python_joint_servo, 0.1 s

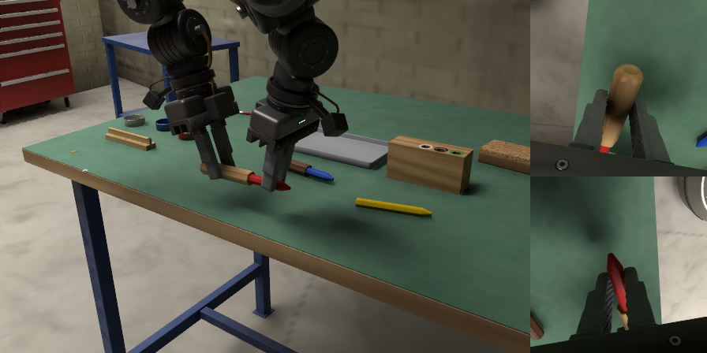R joints 98 -6 -126 52 -51 37 56, 640 -3 67, -5 24 -97, -98 -22 0, 13. L joints 101 16 -124 81 -41 18 85, 617 97 62, 7 -31 -95, 97 23 -1, 23. Torso joints 743. Camera 173 -542 381, 59 71 -40, 76 -65 -3
right.servo_j([1.703, -0.097, -2.201, 0.899, -0.884, 0.644, 0.974])
right.gripper.move(0.013)
left.servo_j([1.763, 0.276, -2.169, 1.414, -0.720, 0.315, 1.479])
left.gripper.move(0.023)
torso.move(0.743)

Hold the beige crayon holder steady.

right.servo_j([1.696, -0.122, -2.188, 0.885, -0.880, 0.645, 0.985])
right.gripper.move(0.000)
left.servo_j([1.759, 0.272, -2.162, 1.412, -0.709, 0.313, 1.481])
left.gripper.move(0.000)
